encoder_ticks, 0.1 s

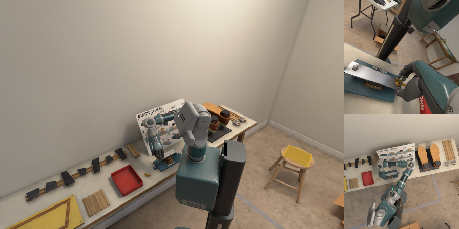R joints 68 83 -71 123 123 -90 -91, 297 -244 85, -2 0 -100, -65 76 1, 24, tips 14 28 124, 24 66 125, 6 67 125, -10 41 63, -22 40 58. Torso joints 626. Base. Camera 13 574 937, 20 -82 -53, -97 -25 1
2820,2990,1236,3447,3452,1026,1014,24,14,28,124,24,66,125,6,67,125,-10,41,63,-22,40,58,626,0,0,2048

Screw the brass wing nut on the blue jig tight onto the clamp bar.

2832,2990,1249,3449,3466,1012,1028,24,15,28,124,24,67,125,6,67,125,-10,41,65,-22,40,58,626,0,0,2048
